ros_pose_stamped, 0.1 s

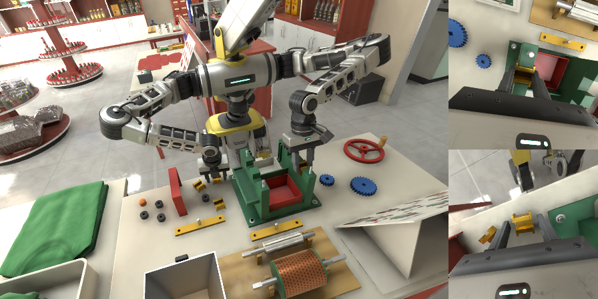R 267 -163 18, -20 2 -98, 9 100 0, 56. L 433 106 153, 20 1 -98, 4 -100 0, 35. Base. Camera 885 -193 661, -77 10 -63, 21 97 -11
right_pose: {position: {x: 0.2671, y: -0.1629, z: 0.0178}, orientation: {x: -0.047, y: -0.994, z: -0.004, w: 0.103}}
right_gripper: {position: 0.0563}
left_pose: {position: {x: 0.4325, y: 0.1063, z: 0.1534}, orientation: {x: -0.995, y: -0.020, z: -0.103, w: 0.002}}
left_gripper: {position: 0.0351}
base: {forward: 0.0000, left: 0.0000, turn_left: 0.000}

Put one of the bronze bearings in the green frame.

right_pose: {position: {x: 0.2672, y: -0.1629, z: 0.0177}, orientation: {x: -0.046, y: -0.993, z: -0.007, w: 0.106}}
right_gripper: {position: 0.0163}
left_pose: {position: {x: 0.4326, y: 0.1063, z: 0.1533}, orientation: {x: -0.995, y: -0.020, z: -0.102, w: 0.002}}
left_gripper: {position: 0.0501}
base: {forward: -0.0002, left: 0.0000, turn_left: 0.000}
